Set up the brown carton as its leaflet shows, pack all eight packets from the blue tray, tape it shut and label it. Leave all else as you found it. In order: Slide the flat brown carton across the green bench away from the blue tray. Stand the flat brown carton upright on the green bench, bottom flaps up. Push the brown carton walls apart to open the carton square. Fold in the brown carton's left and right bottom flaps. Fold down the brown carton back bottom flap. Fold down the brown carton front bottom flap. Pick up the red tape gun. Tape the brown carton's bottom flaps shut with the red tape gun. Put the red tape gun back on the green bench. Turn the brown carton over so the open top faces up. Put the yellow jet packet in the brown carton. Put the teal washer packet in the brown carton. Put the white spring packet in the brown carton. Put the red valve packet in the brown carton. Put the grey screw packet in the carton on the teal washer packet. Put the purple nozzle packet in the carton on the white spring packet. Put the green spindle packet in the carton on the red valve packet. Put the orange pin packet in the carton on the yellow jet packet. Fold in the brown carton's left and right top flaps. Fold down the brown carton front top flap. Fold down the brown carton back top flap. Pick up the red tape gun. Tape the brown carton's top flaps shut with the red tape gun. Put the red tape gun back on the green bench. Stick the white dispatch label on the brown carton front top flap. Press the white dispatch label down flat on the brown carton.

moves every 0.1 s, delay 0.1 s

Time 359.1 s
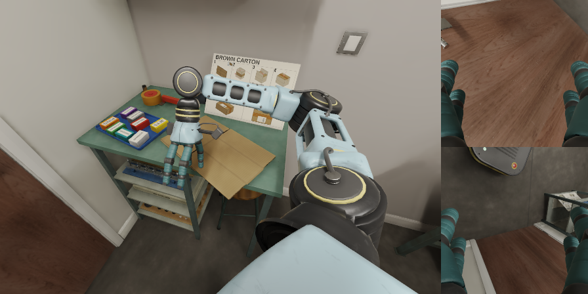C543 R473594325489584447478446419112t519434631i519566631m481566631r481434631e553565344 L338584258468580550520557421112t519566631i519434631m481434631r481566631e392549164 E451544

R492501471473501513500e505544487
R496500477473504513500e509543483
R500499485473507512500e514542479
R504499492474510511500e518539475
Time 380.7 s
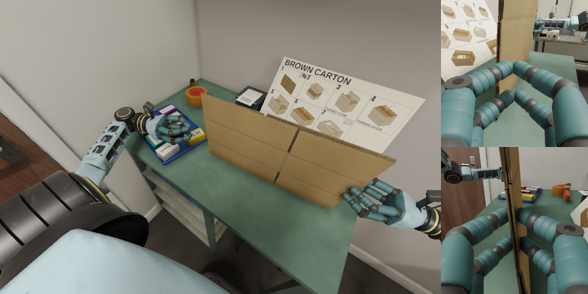C548 R578601306412500547547499588002t518490631i519508631m481511631r481493630e601597208 L470602359596500473473500404000t519505630i519492630m481493630r481507630e410599298 E534549

hold
hold
hold
R500503501499501500500i500482490m500476487r500520488 L519499517500504500500
R502503504499503500500t500516492i500483491 L535499531500507500500
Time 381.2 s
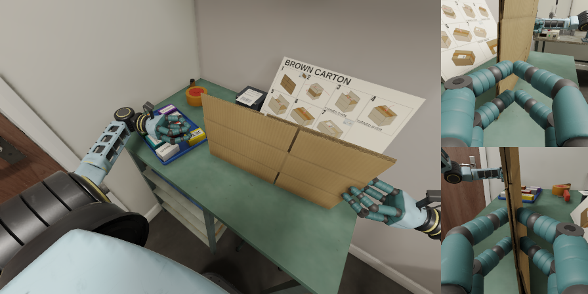C548 R578601306412500547547499588002t518490631i519508631m481511631r481493630e601597208 L470602359596500473473500404000t519505630i519492630m481493630r481507630e411599299 E534549

R504503507499505500500t500516493m500477488r500519489 L540499529500507500500
R505504508499505501500t500515493i500484492m500478489r500518490 L532499515
R503504504499504500500 L521499500
Rt500510496i500486494m500484493r500514493 L513499495
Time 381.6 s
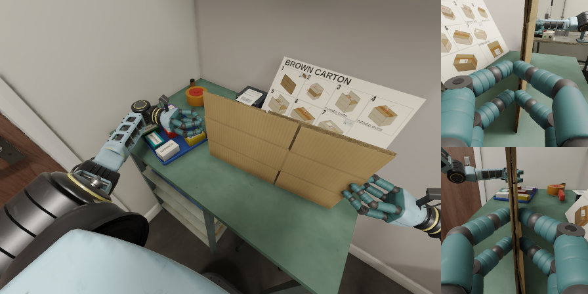C548 R580601308414499551551500586002t519491631i519510631m481511631r481492631e600597208 L481602367594500466466500406000t519505630i519492630m481493630r481507630e420598309 E534549

Rt500503499i500495498m500494498r500505498 L507500496
Rt500499500i500501500m500501500r500499500 L504500498
Rt500497500i500503500m500503500r500497500
Rt500495500i500504500m500505500r500495500
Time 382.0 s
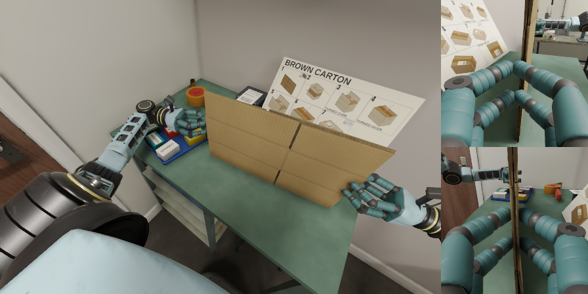C548 R580601308415500552552500585005t519490631i519511631m481512632r481491631e600597208 L483602366594500466466500406000t519505630i519492630m481493630r481507630e420599309 E534549

Rt500490500i500510499m500509499r500489500
Ri500508500m500507500
Rt500495500i500505500m500504500r500494500
hold
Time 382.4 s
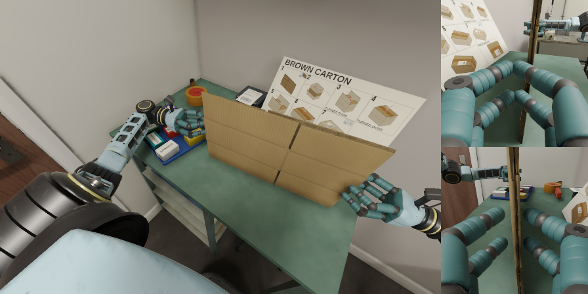C548 R580602308415500552552500585023t519480631i519519631m481520631r481481631e600597207 L483602366594500466466500406000t519505630i519492630m481493630r481507630e420599308 E534549

Rr500499500
hold
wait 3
L500500498
R500500498
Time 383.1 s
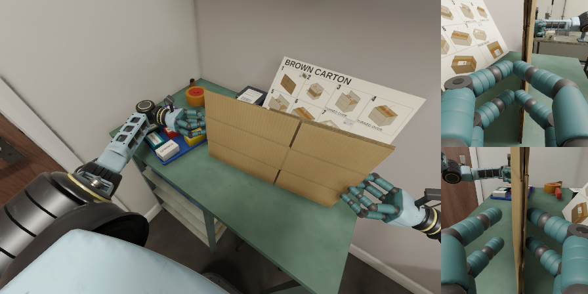C548 R580602308415500552552500585024t519480631i519520631m481520631r481480631e600597207 L483602366594500466466500406000t519505630i519492630m481493630r481507630e420599308 E534549

hold
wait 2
R510499500500495500500 L499499496500499500500
R519500500500489500500 L498499493500498500500
R526500501500482500500 L497499491500497500500e490501489
